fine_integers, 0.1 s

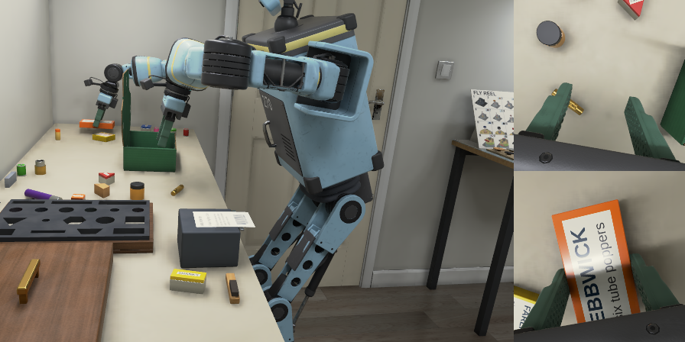R 649 -558 44, 31 -2 -95, -9 -100 -1, 61. L 444 109 138, 26 0 -97, 0 -100 0, 56. Base. Camera 530 1358 434, -27 -92 -28, -96 25 9
64909,-55846,4358,30937,-1337,4960,6090,44363,10860,13826,-31130,28,-4154,5606,0,0,0

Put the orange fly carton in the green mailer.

64537,-55512,8858,30930,-1347,4950,5806,44318,10891,13796,-31131,27,-4158,5606,-11,9,2
